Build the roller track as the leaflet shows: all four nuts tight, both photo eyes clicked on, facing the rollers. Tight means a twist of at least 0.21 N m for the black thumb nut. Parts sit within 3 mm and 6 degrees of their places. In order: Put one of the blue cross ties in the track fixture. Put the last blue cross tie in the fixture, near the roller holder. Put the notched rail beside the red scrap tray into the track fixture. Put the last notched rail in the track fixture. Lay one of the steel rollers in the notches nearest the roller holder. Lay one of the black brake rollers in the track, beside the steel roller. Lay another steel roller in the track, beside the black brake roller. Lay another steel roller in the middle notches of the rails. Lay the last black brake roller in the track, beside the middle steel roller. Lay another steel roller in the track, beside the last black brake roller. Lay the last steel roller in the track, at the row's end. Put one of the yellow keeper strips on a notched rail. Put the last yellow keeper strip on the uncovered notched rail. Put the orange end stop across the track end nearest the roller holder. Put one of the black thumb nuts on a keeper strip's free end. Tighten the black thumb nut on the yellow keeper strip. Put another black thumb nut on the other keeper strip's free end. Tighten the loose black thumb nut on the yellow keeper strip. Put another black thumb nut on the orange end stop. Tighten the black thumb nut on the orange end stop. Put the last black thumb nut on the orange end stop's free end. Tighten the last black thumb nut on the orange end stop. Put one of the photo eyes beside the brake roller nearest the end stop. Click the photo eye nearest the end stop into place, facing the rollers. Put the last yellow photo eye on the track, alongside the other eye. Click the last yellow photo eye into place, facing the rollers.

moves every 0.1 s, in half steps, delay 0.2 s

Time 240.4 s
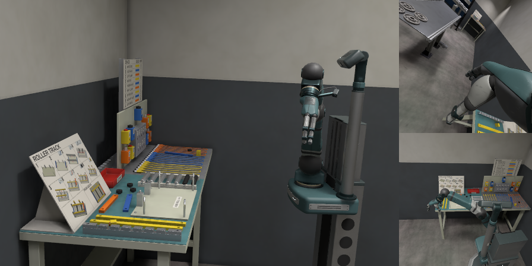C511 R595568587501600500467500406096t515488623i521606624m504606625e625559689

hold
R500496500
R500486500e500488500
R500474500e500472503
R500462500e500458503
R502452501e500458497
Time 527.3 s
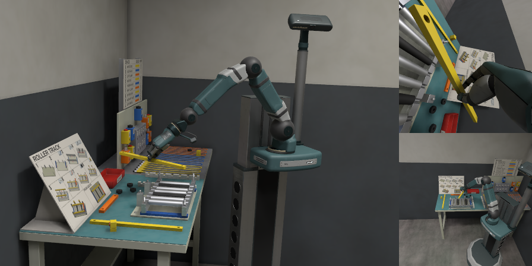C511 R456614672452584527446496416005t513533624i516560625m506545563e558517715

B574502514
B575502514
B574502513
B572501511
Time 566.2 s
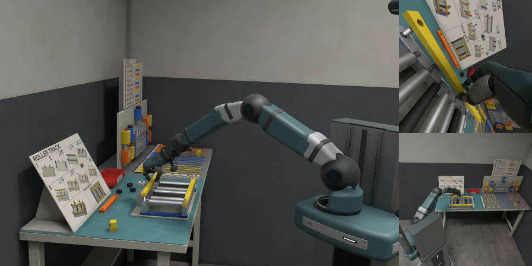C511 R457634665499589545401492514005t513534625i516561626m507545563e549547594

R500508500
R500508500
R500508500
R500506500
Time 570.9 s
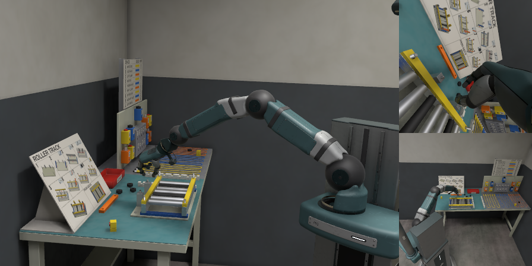C511 R453625654495589545400492505014t515526625i515567625m506543574e553543590

R500498500 B466499550
R500500497 B463499556
B460499563
B458498568
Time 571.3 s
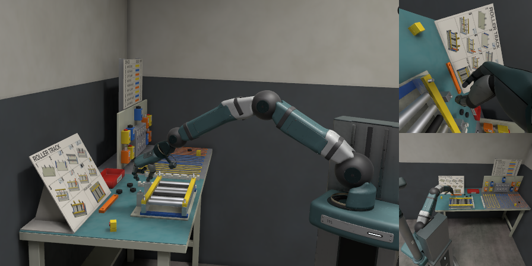C511 R450625637489589544401492490014t515526625i515567625m506543574e558543588

R498500499 B455498574
R498500499 B453498578
B451498581
B450497585
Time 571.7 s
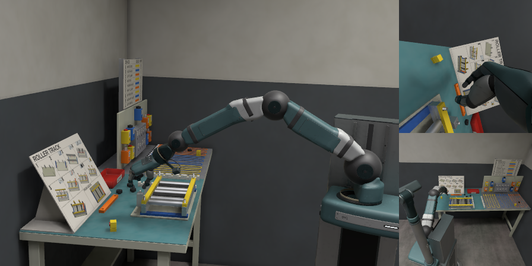C511 R449625613480589541405492470014t515526625i515567625m506543574e565543588

R500500497 B450497588
B449497590
B448496590
B448496591
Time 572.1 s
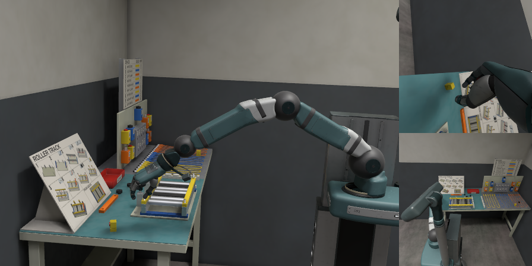C511 R455625585471589535415492448014t515526625i515567625m506543574e574543588

B449496590
B451496586
B452496585
B453496581
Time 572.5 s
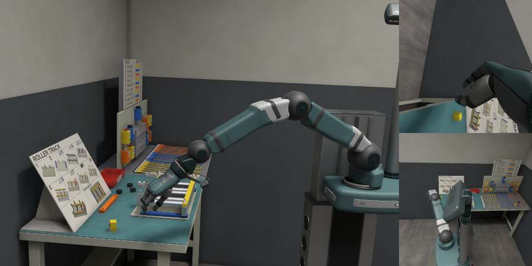C511 R469625558463589526431492428014t515526625i515567625m506543574e582543591

R500500500 B455497577
B458497573
B460497569
B463497565
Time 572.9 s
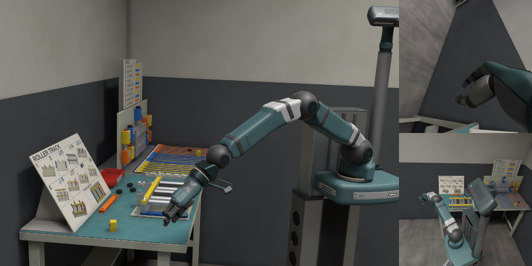C511 R486625537458589517449492414014t515526625i515567625m506543574e589543595

R499500502 B466498557
B470498551
B473498545
R500500500 B478499538
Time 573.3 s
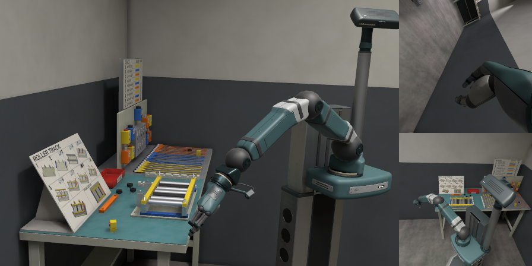C511 R504625523455589509466492406014t515526625i515567625m506543574e594543600

B482499530
B486499524
R500500500 B490499518
R498500503 B495499510
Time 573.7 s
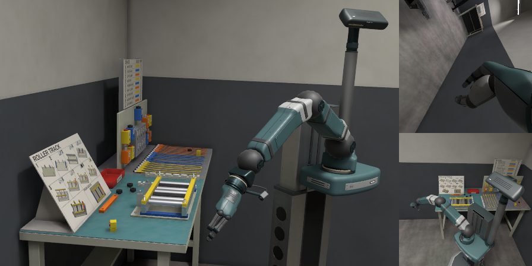C511 R515625517455589504477492403014t515526625i515567625m506543574e596543603

B497499505
B493499501
B484499498
R499498502 B473499493
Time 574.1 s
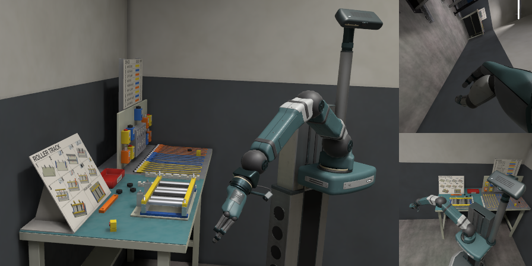C511 R518625516454589502480492402014t515526625i515567625m506543574e597543605

B464500486
B456500481
B449501479
R499498502 B442501478
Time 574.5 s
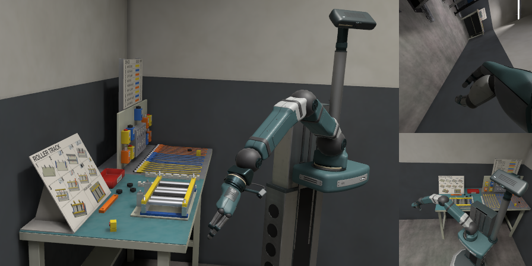C511 R512625523454589502480492402014t515526625i515567625m506543574e591543612

B436502477
B431502477
B427503476
B425503477
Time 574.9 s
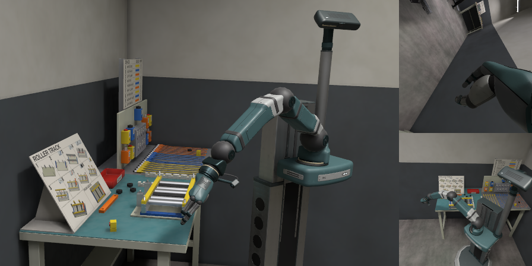C511 R492625547454589505476492403014t515526625i515567625m506543574e575543633

B425503479
B426503481
B429503482
R503500500 B432502484
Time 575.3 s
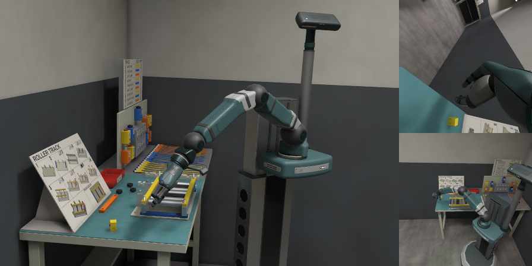C511 R467625581455589507470492405014t515526625i515567625m506543574e555543661

B436502486
R501500498 B441502487
B448502488
B456501491
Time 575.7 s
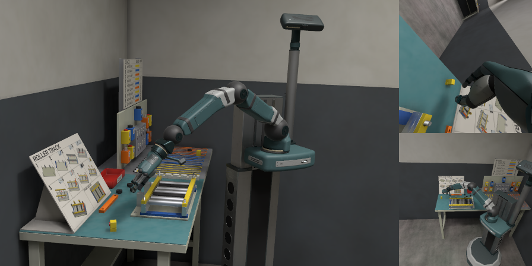C511 R447625613455589509465492407014t515526625i515567625m506543574e539543688

B465501494
B474501496
B483501497
hold
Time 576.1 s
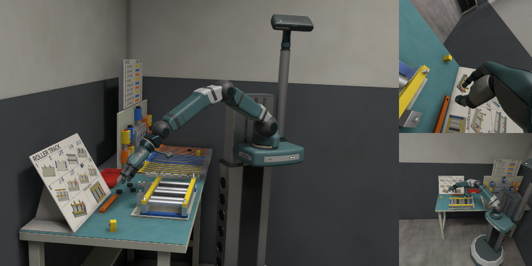C511 R434625634456589511462492408014t515526625i515567625m506543574e528543706

hold
hold
hold
hold
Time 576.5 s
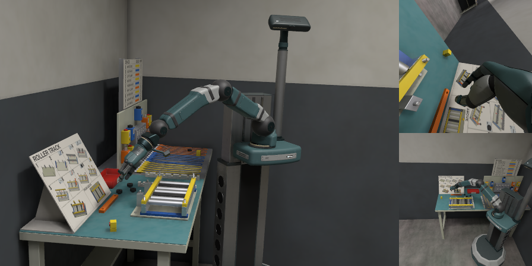C511 R432625638456589511462492408014t515526625i515567625m506543574e526543711

R499500502497504498500t500499500i500501500 B500500500
R495500503492510494500
R488498508486518489500
R484498513482524488500
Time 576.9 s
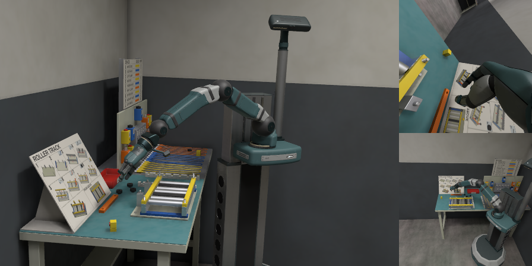C511 R432625639456589511461492408014t515526625i515567625m506543574e526543711

R482498513478528485500
R483498515478528485500
R482498516478528485500
R482500516478528485500
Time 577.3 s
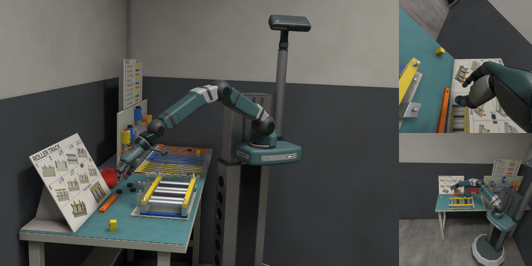C511 R430625640466594506446486417015t515526625i516568625m506543574e525544712

R482500516477528484500
R482500516478528485500
R482500516477528487500
R482500516477528487500
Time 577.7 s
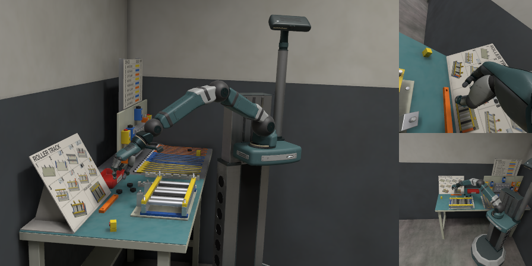C511 R426625643477597497429481432015t515526625i516568625m506543574e523544713

R482500516477528487500
R482500516477528487500
R483500517477528487500
R483500517476528486500
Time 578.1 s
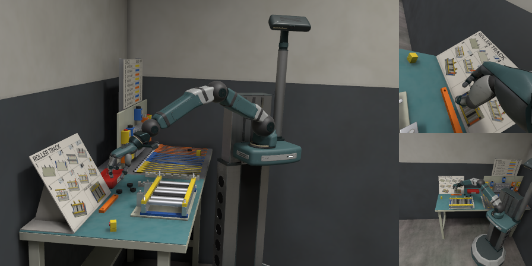C511 R423625646485598485415479451015t515526625i516568625m506543574e521545715

R483500517477528487500
R483500517477528487500
R483502517477528487500
R485502519477526487500
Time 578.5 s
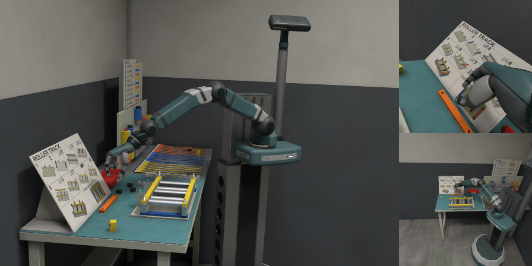C511 R420625648490595471406482472015t515526625i516568625m506543574e520546717

R485502519477526487500
R483502517477526487500
R485510516479524488500
R489522514480522489500
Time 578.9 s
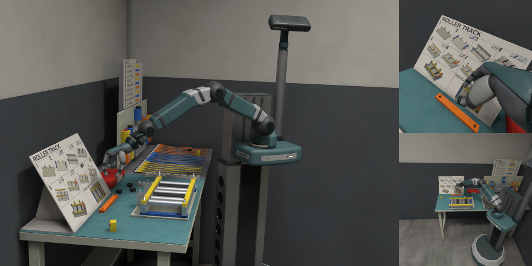C511 R417625651492590458401488494015t515526625i516568625m506543574e519546719

R493550509485516493500
R495572506493508497500
R498572503
R499552502
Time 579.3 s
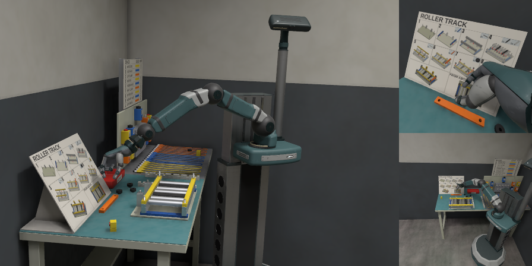C511 R414630654491584447401496510015t515526625i516568625m506543574e517549719

R502528501499500502500
hold
R500500500
hold
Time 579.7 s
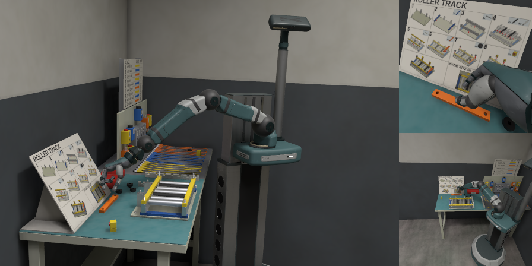C511 R414641654491584446401496511015t515526625i516568625m506543574e514555718

hold
hold
R500530500
R500562497
R500574497
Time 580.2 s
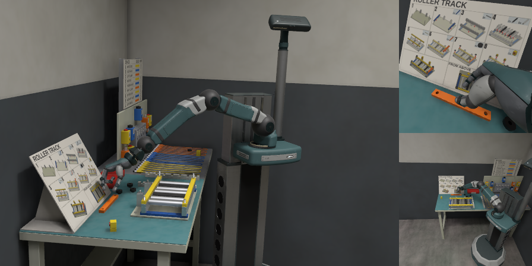C511 R414642654491584446401496511015t515526625i516568625m506543574e514555718

R501558498
R502536501
R502520501
hold
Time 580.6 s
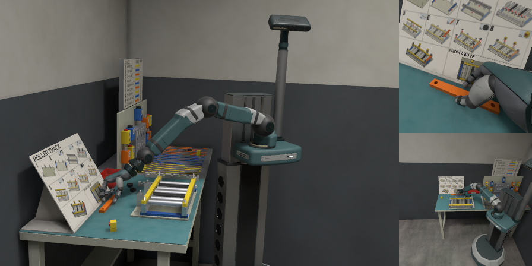C511 R414655653491584446401496511015t515526625i516568625m506543574e512563717

hold
Rt499499500
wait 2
Rt499504500i500496500
hold
Rt499504500i499495500
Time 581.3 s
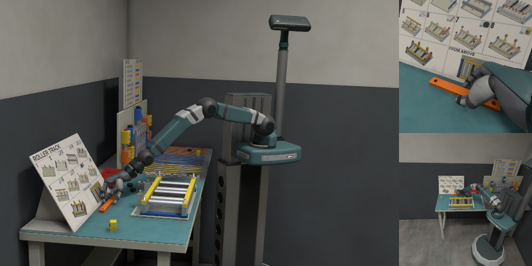C511 R414655653491584446401496511015t516526624i516568625m506543574e511564716

Rt499505500i499498500
Rt499505500i500501500
Rt499506500i500501500
Rt499507500
R496508502t499508499
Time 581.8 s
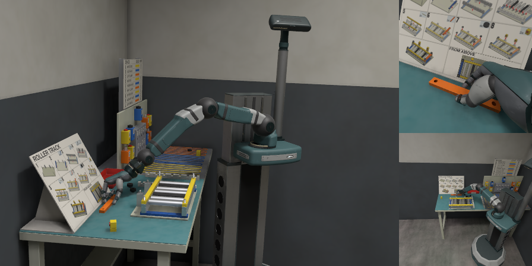C511 R414655653491584446401496511011t516529625i515565626m506543574e511564716

Rt499507498i500495499
Rt500512496i502489497m500500497
Rt500517494i502484495
Rt500518494m500500497
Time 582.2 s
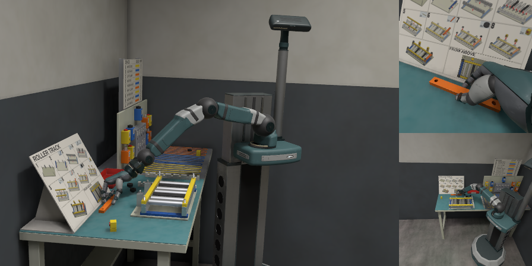C511 R414655653491584446401496511008t517531625i515564625m506543573e511564716

Ri502485495m500500497
Rm500500497
Rm500500497
Rm500500497
hold
R498504503m500500497
R498500503
R498486503
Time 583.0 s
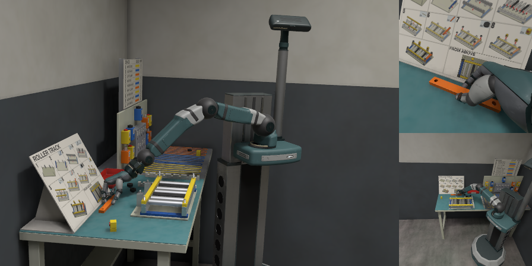C511 R414656653491583446401496511007t517531625i515563625m506543567e511564716

R498466503m500501498
R499438502t500515495i502486496
R502412501t500510497i502491498
R501400506t501512497i502489497m500501499
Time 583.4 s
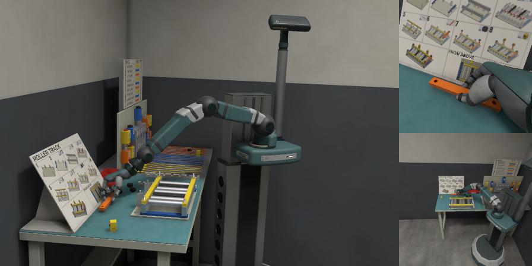C511 R414651654491584446401496511007t516532625i515563625m506544564e512562717

R499398514500502500500t501513496i502487496
R496410530500504500500t501515495i502485495
R494424546500506500500t502516495i503484495
R492440568501510498500
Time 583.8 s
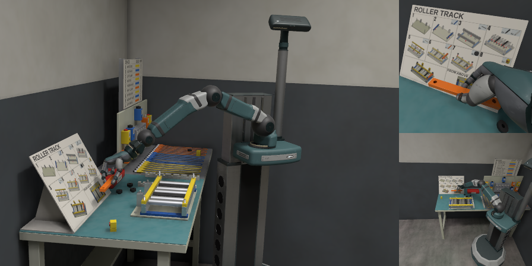C511 R414632656490583446401496512008t515532625i515564625m507545563e516550719

R488452588501512498500i502484495
R488462601500514500500
R486466607500516500500
R486466607500516500500
